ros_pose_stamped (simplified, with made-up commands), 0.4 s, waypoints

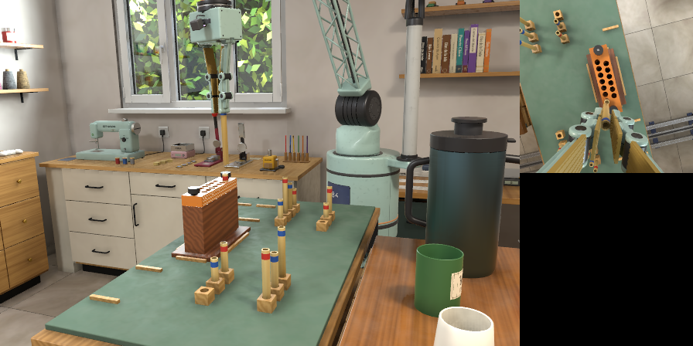R 754 190 388, -1 1 -100, 24 -97 -1, 14. Base. Camera 1356 1271 453, -54 -81 -20, -83 56 -3
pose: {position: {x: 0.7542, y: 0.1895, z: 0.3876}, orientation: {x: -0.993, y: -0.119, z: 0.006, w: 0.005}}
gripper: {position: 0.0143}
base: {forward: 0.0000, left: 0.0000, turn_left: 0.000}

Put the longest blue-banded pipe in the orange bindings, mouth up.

pose: {position: {x: 0.7803, y: 0.1754, z: 0.3686}, orientation: {x: -0.993, y: -0.119, z: -0.001, w: 0.000}}
gripper: {position: 0.0076}
base: {forward: -0.0001, left: 0.0002, turn_left: 0.000}
